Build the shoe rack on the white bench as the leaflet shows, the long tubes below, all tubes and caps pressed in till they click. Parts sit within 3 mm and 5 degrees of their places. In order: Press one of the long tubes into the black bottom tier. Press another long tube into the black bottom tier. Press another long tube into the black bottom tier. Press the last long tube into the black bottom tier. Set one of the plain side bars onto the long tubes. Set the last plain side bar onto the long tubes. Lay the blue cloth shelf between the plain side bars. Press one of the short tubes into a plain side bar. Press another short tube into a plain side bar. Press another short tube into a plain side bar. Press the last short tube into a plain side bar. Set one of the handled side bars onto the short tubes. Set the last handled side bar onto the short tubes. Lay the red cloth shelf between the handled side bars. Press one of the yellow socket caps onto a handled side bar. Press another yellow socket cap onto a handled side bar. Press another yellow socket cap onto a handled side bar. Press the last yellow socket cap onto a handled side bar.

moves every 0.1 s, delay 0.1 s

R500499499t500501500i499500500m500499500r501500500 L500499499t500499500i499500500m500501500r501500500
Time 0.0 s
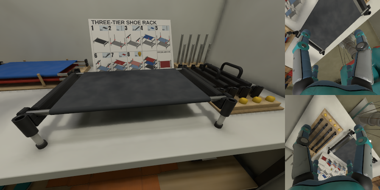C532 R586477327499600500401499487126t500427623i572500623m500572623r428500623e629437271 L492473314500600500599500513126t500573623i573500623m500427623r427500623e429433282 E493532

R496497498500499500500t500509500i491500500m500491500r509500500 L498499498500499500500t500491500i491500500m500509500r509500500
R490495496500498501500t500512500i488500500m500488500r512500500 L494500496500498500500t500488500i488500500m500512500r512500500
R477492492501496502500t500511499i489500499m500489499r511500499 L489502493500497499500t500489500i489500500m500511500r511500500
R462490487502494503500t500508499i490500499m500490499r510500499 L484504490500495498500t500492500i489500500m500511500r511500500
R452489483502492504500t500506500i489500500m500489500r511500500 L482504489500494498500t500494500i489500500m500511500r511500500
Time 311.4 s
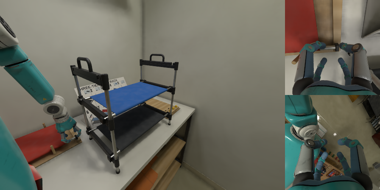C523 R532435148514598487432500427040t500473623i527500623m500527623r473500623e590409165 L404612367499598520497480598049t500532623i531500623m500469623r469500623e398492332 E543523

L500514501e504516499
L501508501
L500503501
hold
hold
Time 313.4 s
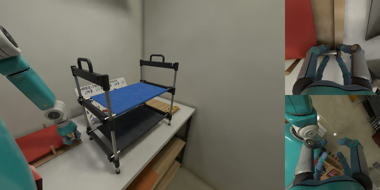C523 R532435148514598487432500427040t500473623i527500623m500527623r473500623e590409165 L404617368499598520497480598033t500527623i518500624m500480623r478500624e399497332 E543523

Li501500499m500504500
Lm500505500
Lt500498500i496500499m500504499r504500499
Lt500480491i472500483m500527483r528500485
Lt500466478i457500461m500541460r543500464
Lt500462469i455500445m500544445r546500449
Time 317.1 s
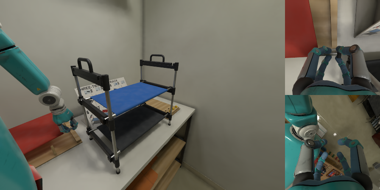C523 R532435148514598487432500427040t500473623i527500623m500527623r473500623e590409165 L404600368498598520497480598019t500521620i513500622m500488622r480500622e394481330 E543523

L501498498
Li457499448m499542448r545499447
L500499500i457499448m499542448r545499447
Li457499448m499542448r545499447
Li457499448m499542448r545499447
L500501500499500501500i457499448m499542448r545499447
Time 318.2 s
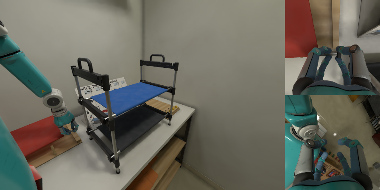C523 R532435148514598487432500427040t500473623i527500623m500527623r473500623e590409165 L404605368499599515497485599020t500521620i513500622m500488622r480500622e396485331 E543523

L499515501495500501500i458499447m499542447r545499446
L499515501496500501500i458499448m499542447r545499447
L498515500496500501500i458498448m499542448r545499447
L499514500496500501500i458498448m499542448r545499447
L499510500498500501500i458498448m499542448r545499447
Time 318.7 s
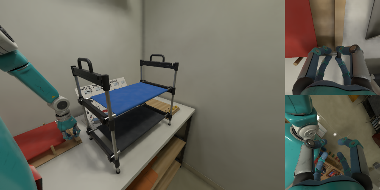C523 R532435148514598487432500427040t500473623i527500623m500527623r473500623e590409165 L404614368499600507497493600019t500521620i513500622m500488622r480500622e398496331 E543523

L499506500t500468478i458498448m499542447r545498447
L500502501501500501500i458498448m499542448r545498447
Li458498448m499542447r545498446
L499498500i458498448m499542446r545498446
Li458498448m499542446r545498446
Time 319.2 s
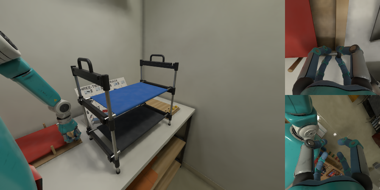C523 R532435148514598487432500427040t500473623i527500623m500527623r473500623e590409165 L404617368500600507497493600020t500521621i513500622m500488622r480500622e399500331 E543523

Li458498448m499542447r545498446
Li458498448m499542447r545498446
L500499500500500500500t500482491i471498478m498529478r532498478
Lt500499500i499500500m500501500r501500500
Lt500501500i501500500m500499500r499500500
Lt500502500i502500500m500498500r497500500
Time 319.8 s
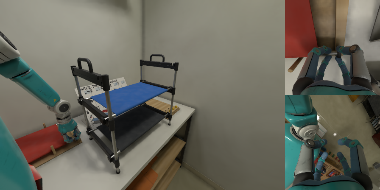C523 R532435148514598487432500427040t500473623i527500623m500527623r473500623e590409165 L404617368500600507496493600023t500523621i514500622m500486623r479500623e398500331 E543523

Lt500503500i503500500m500498499r497500500
Lt500509501i512500500m500488500r492500500
Lt500519501i525500500m500474499r483500500
Lr485500500
Lt500507501i513500500m500486500r491500500
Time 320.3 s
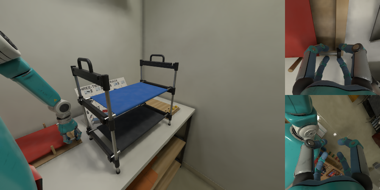C523 R532435148514598487432500427040t500473623i527500623m500527623r473500623e590409165 L404617368500600507497493600045t500533622i525500623m500475623r471500623e398500331 E543523

Lt500498500m500496500
Lt500496501i502500501m500500501
Li502500501
hold
hold
hold
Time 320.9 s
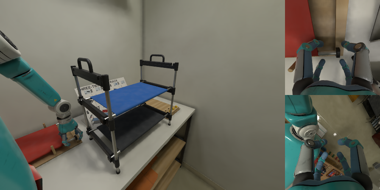C523 R532435148514598487432500427040t500473623i527500623m500527623r473500623e590409165 L404617368499600507497493600063t500538623i538500623m500461623r462500623e399500331 E543523

L499492500t500494500i495500500m500505500r504500500
L499484500
L500475500i495500500m500505500r504500501
L501470499t500498499m500502499r501500500
L501474499t500493498i491500498m500509498r509500498
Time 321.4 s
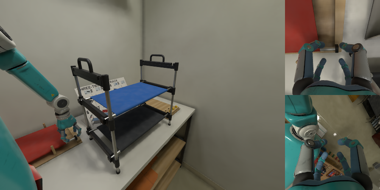C523 R532435148514598487432500427040t500473623i527500623m500527623r473500623e590409165 L404608368499600507497493600052t500532623i534500623m500466623r466500623e396490331 E543523

L500483499t500499500i498500500m500502500r502500500
L499492500t500501500
L500497500t500503501r498500501
hold
hold
